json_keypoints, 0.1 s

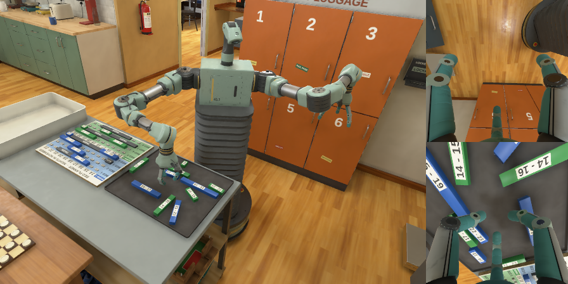R 491 -262 69, 1 0 -100, 9 -100 0, 46, tips 0 -31 146, 27 16 146, -27 15 146. L 182 581 256, 0 0 -100, 0 -100 0, 142, tips 0 82 147, 71 -41 147, -71 -41 147. Base. Camera 1407 -108 904, -83 4 -56, 1 100 6
{"right": {"points": [490.6, -261.7, 188.7, 488.3, -229.5, 68.5, 494.4, -294.8, 68.8], "thumb": [0.0, -30.9, 146.5], "index": [26.6, 15.6, 146.5], "middle": [-26.7, 15.2, 146.5]}, "left": {"points": [182.7, 581.5, 375.9, 182.4, 500.4, 256.0, 182.4, 662.5, 255.9], "thumb": [0.0, 82.0, 146.6], "index": [71.1, -41.0, 146.5], "middle": [-71.1, -41.0, 146.5]}, "base": [0.0, 0.0, 0.000]}

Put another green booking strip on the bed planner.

{"right": {"points": [520.7, -196.9, 184.1, 508.7, -166.2, 64.1, 532.9, -227.6, 64.2], "index": [27.2, 15.6, 146.8], "middle": [-27.2, 15.1, 146.3]}, "left": {"points": [182.7, 581.9, 375.8, 182.4, 500.6, 255.9, 182.4, 662.7, 255.6]}, "base": [0.0, 0.2, 0.000]}
